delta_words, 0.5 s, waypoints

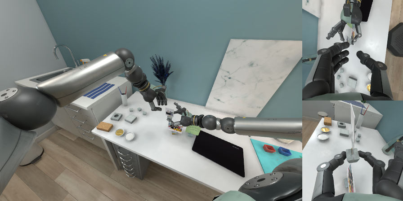R 128 476 490, -75 36 55, 45 -33 83, 23, tips 0 -22 144, 23 98 132, 0 19 146, -23 99 132. L 53 346 444, 54 83 12, -36 36 -86, 18, tips 0 19 145, 23 -17 146, 0 -17 146, -23 -17 146. Camera 651, 0 57 82, 100 0 0

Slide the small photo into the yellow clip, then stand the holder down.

R right 98 up 5 away 35 tipnear 5 ccw 1 tipleft 2 close 15t500516494i500500500m500478491r500500500 L left 47 up 8 near 20 tipaway 0 close 1t500500500i500500500m500501500r500501500
